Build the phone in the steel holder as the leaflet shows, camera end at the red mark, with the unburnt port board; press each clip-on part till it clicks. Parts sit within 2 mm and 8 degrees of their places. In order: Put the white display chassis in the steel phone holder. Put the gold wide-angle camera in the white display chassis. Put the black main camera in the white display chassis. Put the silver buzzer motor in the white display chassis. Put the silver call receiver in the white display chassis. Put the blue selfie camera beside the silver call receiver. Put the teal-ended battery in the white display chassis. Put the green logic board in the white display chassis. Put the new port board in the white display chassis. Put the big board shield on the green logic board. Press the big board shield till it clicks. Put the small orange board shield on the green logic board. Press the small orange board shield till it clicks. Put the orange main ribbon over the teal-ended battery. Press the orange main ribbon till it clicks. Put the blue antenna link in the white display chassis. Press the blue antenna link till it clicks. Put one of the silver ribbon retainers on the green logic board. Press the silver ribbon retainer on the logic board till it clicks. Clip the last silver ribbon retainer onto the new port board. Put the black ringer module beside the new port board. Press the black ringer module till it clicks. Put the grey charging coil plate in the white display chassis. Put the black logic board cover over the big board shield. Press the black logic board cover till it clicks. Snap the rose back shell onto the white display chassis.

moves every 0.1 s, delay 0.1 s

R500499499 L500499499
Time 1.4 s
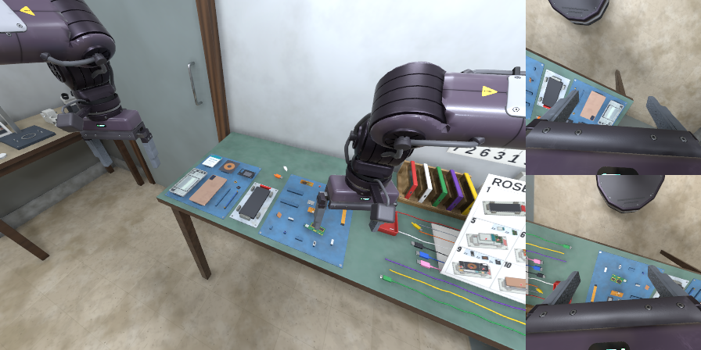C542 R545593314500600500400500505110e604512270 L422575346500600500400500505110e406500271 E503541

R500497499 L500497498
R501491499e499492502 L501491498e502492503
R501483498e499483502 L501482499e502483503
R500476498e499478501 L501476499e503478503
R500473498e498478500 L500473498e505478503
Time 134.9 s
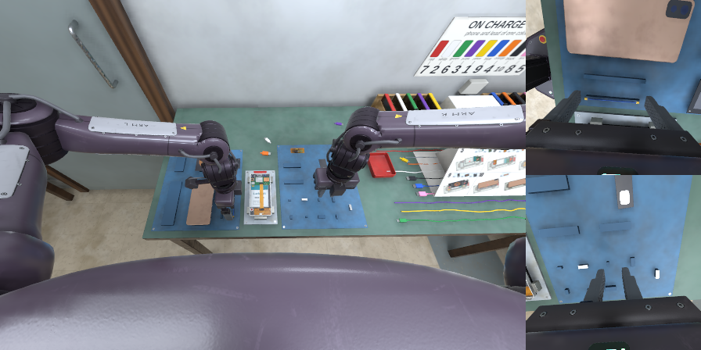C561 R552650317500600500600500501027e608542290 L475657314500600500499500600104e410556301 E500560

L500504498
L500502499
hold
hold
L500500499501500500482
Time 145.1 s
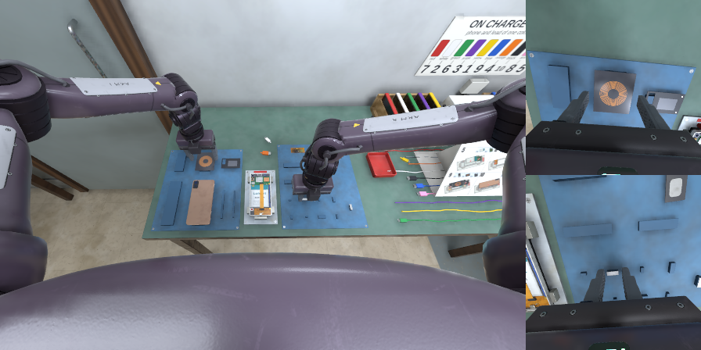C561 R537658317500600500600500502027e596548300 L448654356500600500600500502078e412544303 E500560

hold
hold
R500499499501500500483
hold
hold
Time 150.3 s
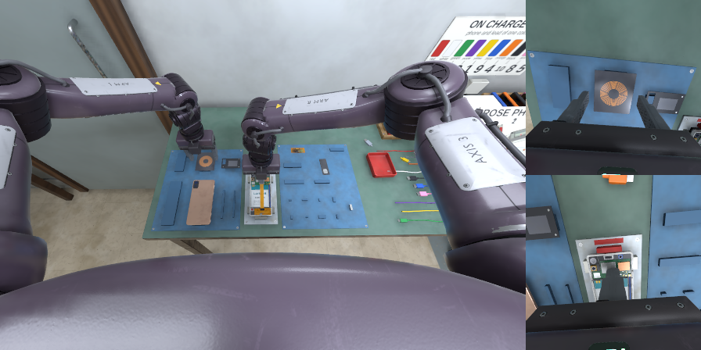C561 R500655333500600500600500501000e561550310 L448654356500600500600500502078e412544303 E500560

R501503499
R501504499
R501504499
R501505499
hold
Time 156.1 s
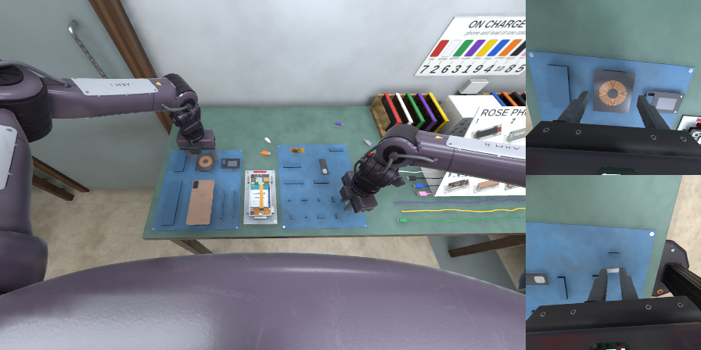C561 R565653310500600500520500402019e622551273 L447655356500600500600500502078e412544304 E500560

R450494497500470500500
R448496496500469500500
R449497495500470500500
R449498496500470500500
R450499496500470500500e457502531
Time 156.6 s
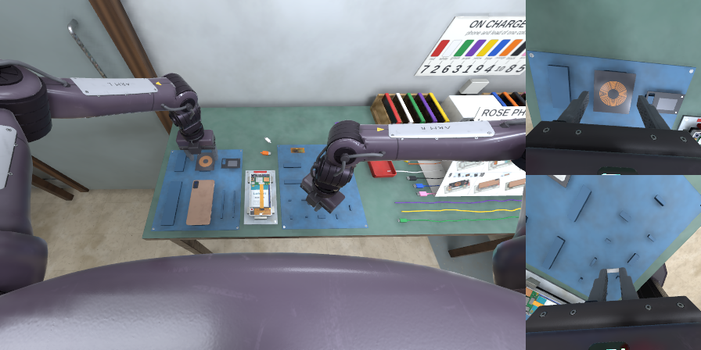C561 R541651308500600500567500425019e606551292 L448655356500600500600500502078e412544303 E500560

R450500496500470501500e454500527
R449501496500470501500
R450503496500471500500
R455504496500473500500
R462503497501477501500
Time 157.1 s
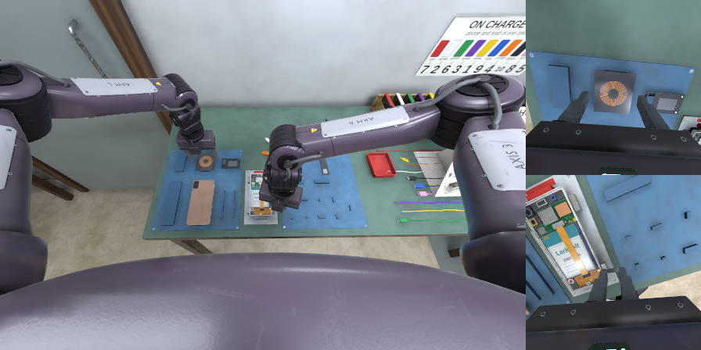C561 R511652306501600499598499479019e580553306 L448655356500600500600500502078e412544303 E500560

R474503497501484501500
R485503497500491500500
R494502498500496500500
R500502500
hold
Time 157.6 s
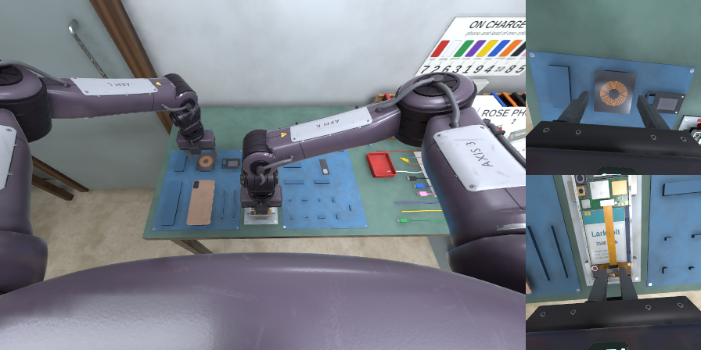C561 R500654306500600500600500501019e567554309 L448655356500600500600500502078e413544303 E500560

R501500499
hold
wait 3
R502500499
R503500499
hold
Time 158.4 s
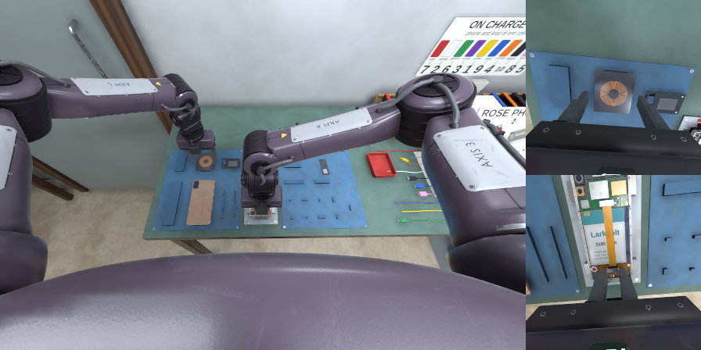C561 R501654306500600500600500501019e567554309 L448655356500600500600500502078e413544303 E500560

R501499499
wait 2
R500502499
R500505498
R500505498
R500504499
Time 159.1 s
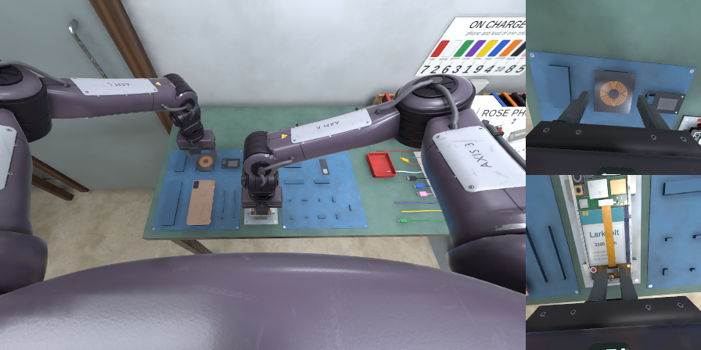C561 R501656306500600500600500501019e567555309 L448655356500600500600500502078e413544303 E500560

R501503499
R501503499
R501503499
R501504499
R501505499
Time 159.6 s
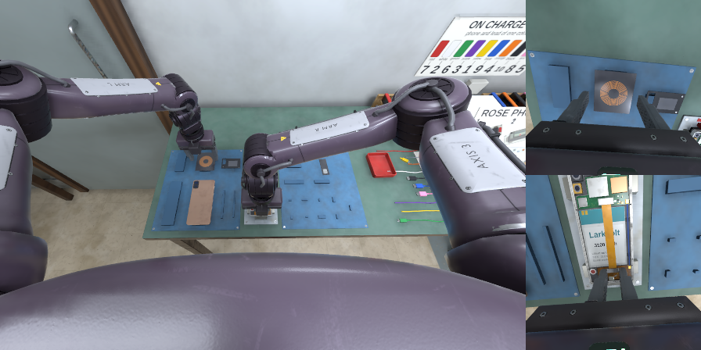C561 R500657306500600500600500501019e566556309 L448655356500600500600500502078e412544303 E500560

hold
R501502498
R501500498
hold
hold
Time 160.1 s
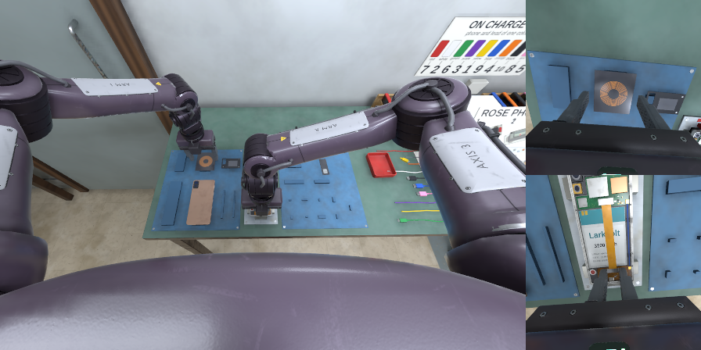C561 R500657306500600501600500501019e566556309 L448655356500600500600500502078e413544303 E500560

R501500498500500501510
R501500498500500500505
hold
hold
hold
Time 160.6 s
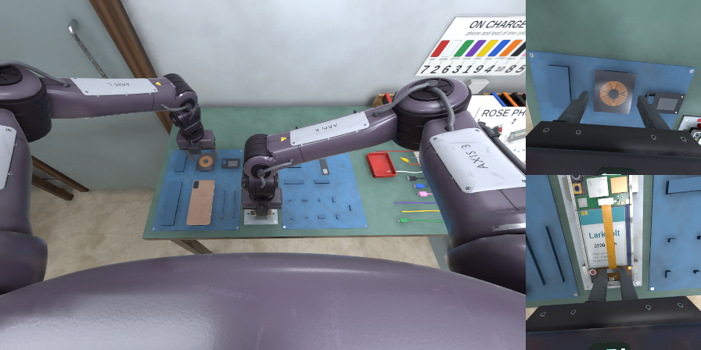C561 R500657306500600501600500501019e566556309 L448655356500600500600500502078e412544303 E500560

hold
hold
hold
R501495500
R502491501500501501540
R509489506500509501540
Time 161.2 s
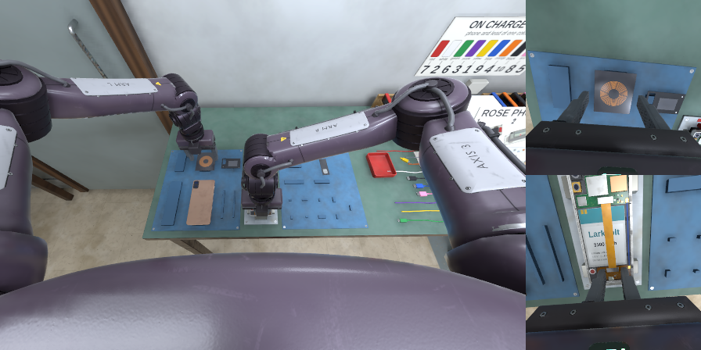C561 R501657306501600500600499501024e566556309 L448655356500600500600500502078e413544303 E500560

R518489512500517500540e519493498
R529491520500524500540e525491496
R537493527500528500540e534495492
R541495530500529500500e534498490
R542497531500530500500
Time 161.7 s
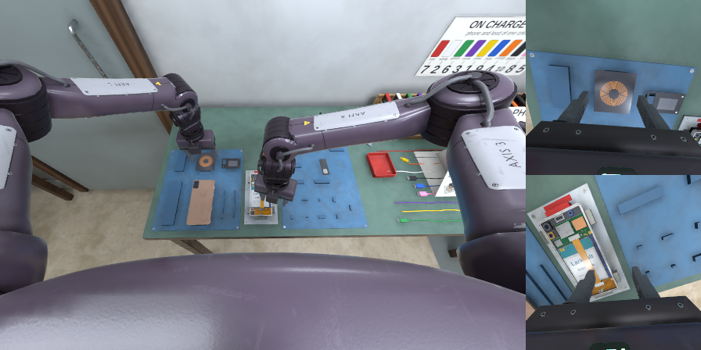C561 R512652315500600500594500467064e579552307 L448655356500600500600500502078e413544303 E500560

R541498530500530500500
R541499530500529500500
R541500530500529500500
R541501530500529500500
R540502530500529500500
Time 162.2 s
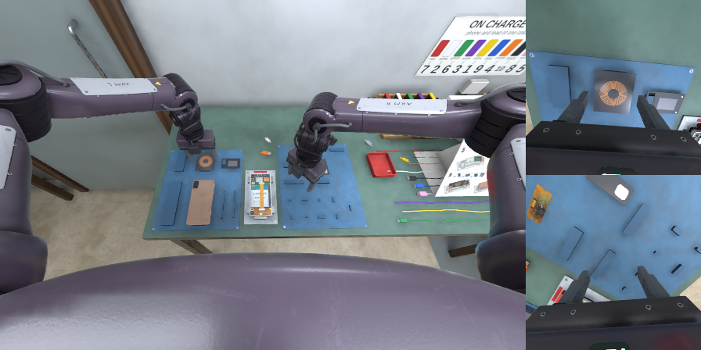C561 R532651330500600500566500425078e594552300 L448655356500600500600500502078e412544303 E500560

R540503530500529500500
R536504527501526499500
R531504523501523499500e499501501
R521503516500516500500
R513502509500509500500
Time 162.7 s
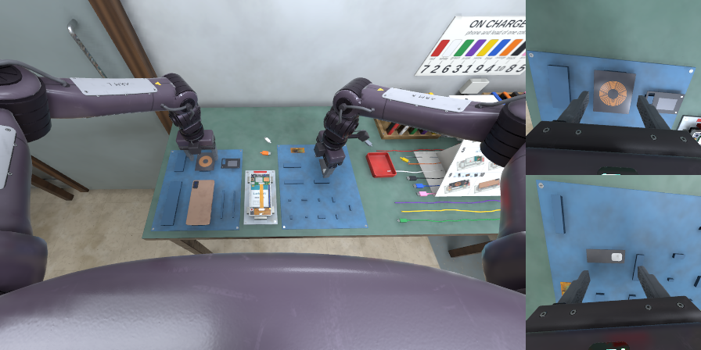C561 R553653346500600500518500402078e599553297 L448655356500600500600500502078e412544303 E500560

R505502503501504500500
R501502500
hold
hold
hold
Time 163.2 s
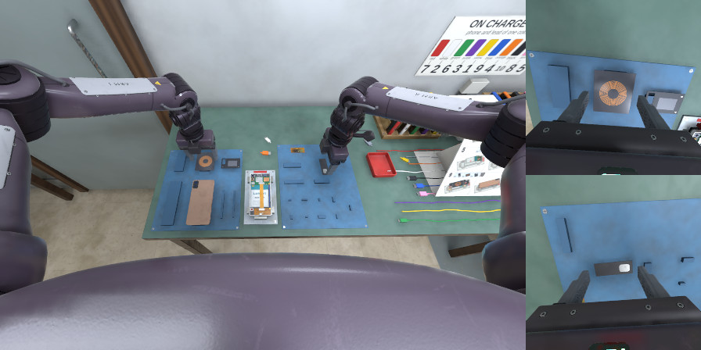C561 R559654350500600500505500400078e600553296 L448654356500600500600500502078e412544303 E500560

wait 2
R499500498
R498500498
R499499499
hold
R500499499
hold
R500504499500501500500
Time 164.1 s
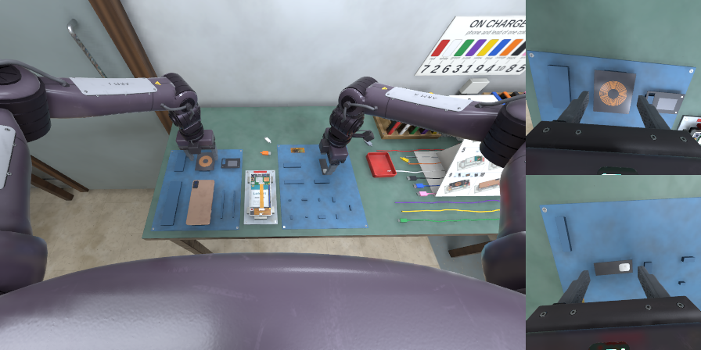C561 R558654350500600500506500400078e599554296 L448654356500600500600500502078e412544303 E500560

R500508499
R500510499
R500509499
R500507498
R500506499
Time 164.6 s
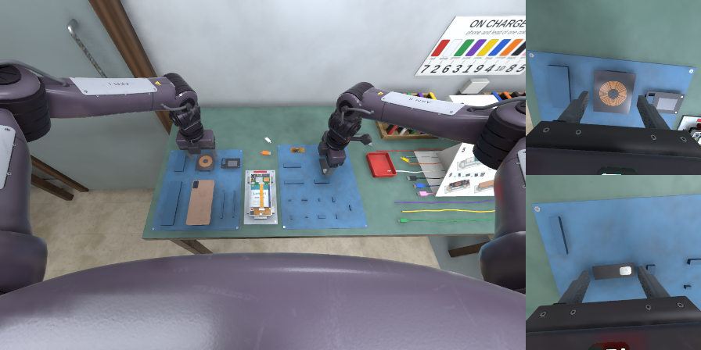C561 R558659350500600500505500400078e598556297 L448654356500600500600500502078e412544303 E500560

R500503499
hold
R500499499500500500483
hold
hold
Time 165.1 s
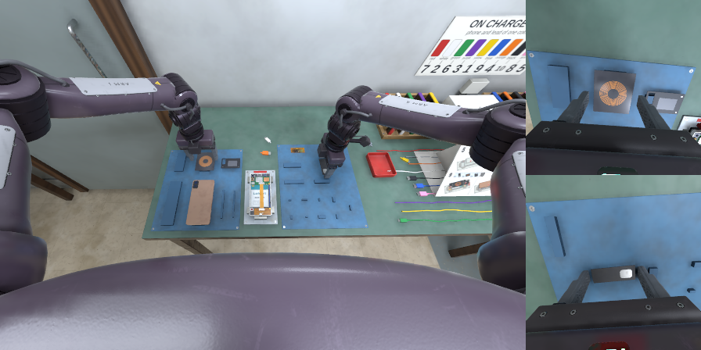C561 R558660350500600500505500400078e598557297 L448654356500600500600500502078e412544303 E500560

hold
hold
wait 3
R499494498
R498489497500498500500
R492485493500491500500
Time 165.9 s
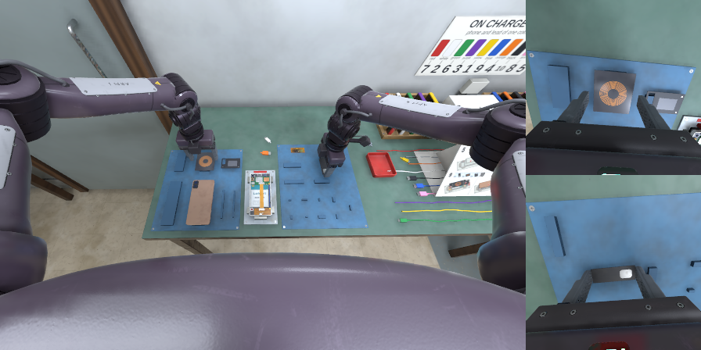C561 R558660350500600500505500400069e598556297 L448654356500600500600500502078e412544303 E500560

R483483486500483500500
R472484477500476500500
R463487471500472500500
R459492468500471499500
R459495468500471499500e481495512
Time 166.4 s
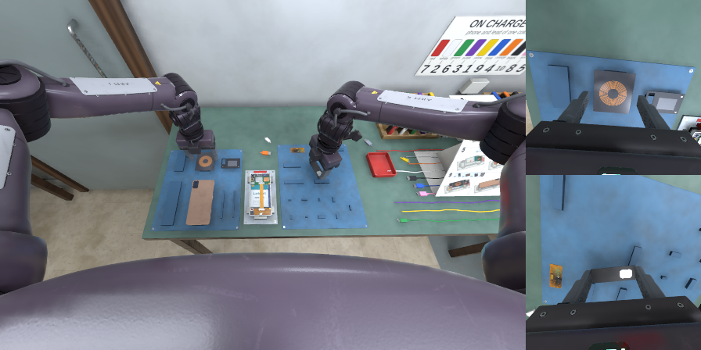C561 R546652341500600500539501408069e598552297 L448654356500600500600500502078e412544303 E500560

R459497467499470500500
R459498467499470501500
R459500467500471500500
R459501467500471500500
R459502468500470500500
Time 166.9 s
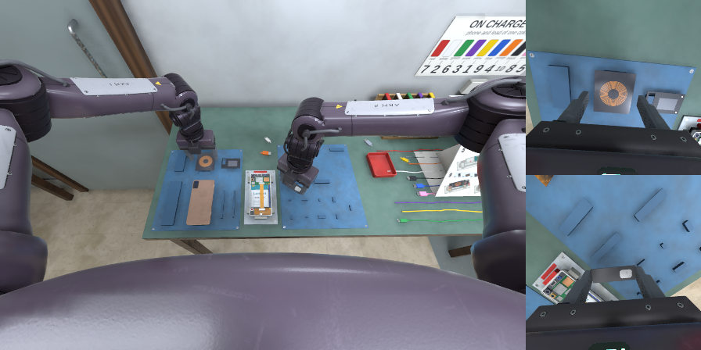C561 R524651324500600500582500443069e587551304 L448654356500600500600500502078e412544303 E500560

R460502468500471501500
R464503470500474501500
R469504475500477500500e466500507
R478504482500484500500e475501504
R487502489500491501500e486503501
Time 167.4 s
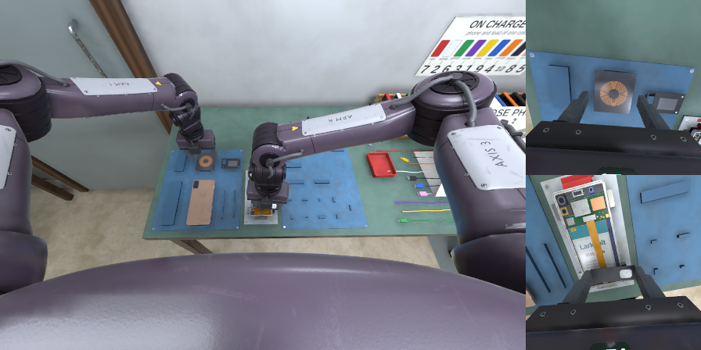C561 R503653308500600500600500492069e569552309 L448654356500600500600500502078e412544303 E500560

R496502495500496501500
R500503498
R501502499500500500500
hold
hold
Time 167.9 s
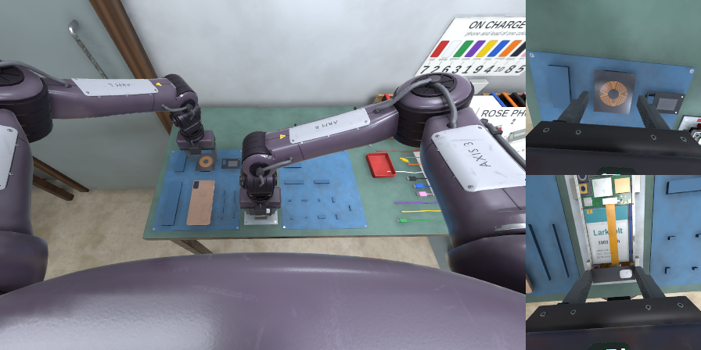C561 R499655305500600500600500501069e566554309 L448655356500600500600500502078e413544303 E500560

hold
hold
R502499500
hold
hold
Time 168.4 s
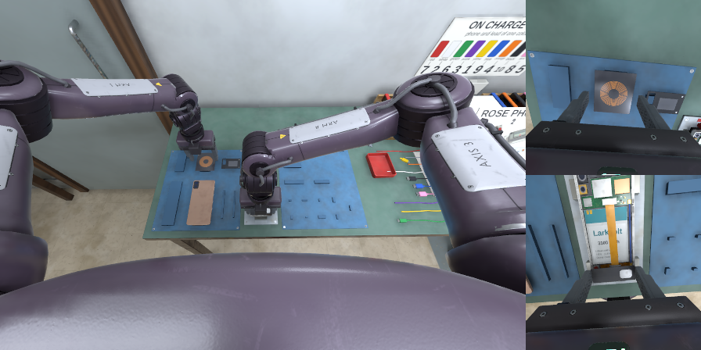C561 R500655306500600500600500501069e566554309 L448655356500600500600500502078e413544303 E500560

R501499499
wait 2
R500501499
R500503499
R500504499
R501503499
R501501499
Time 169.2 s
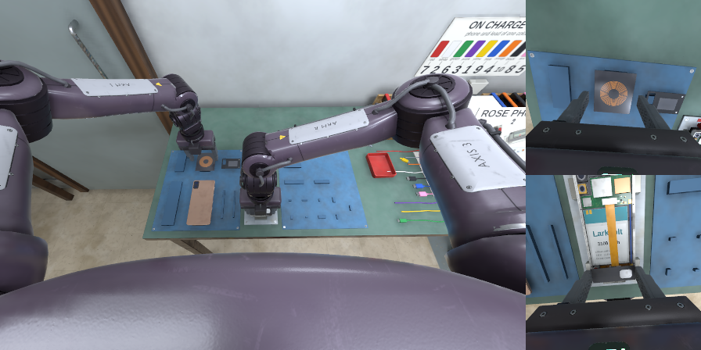C561 R499656306500600500600500501069e566555309 L448655356500600500600500502078e413544303 E500560

hold
hold
R501500499500500500510
R501500499500500500505
hold
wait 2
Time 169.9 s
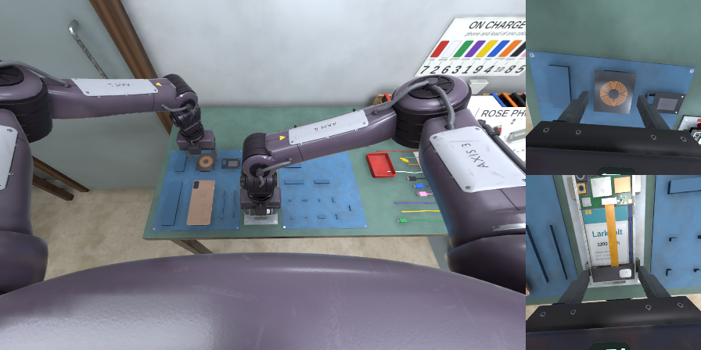C561 R500656306500600500600500501079e566555309 L448655356500600500600500502078e413544303 E500560

hold
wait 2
R501497499
R501494499500500500460
R501495499500500500460
R500497499500500500460
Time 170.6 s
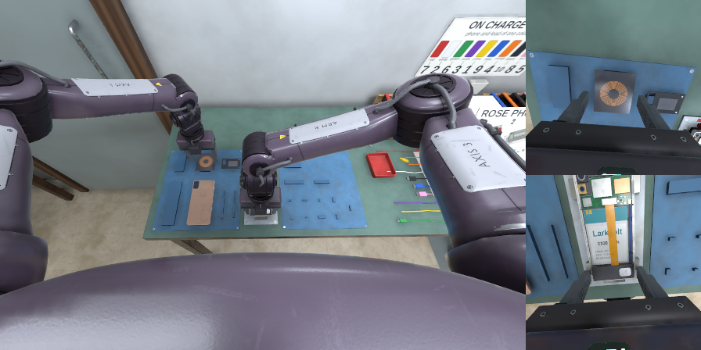C561 R500655306500600500600500501074e566554309 L448655356500600500600500502078e413544303 E500560

hold
R501500499
R501501499500500500460
R501500499500500500460
R501500499500500500462
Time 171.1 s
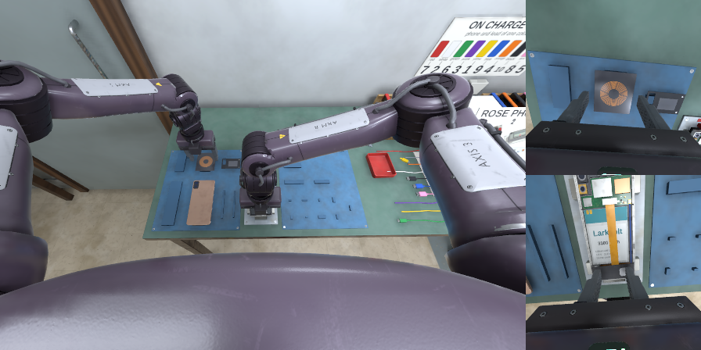C561 R499655305500600500600500501038e566554309 L448655356500600500600500502078e413544303 E500560

hold
hold
R501502499
R501504499
R500506499
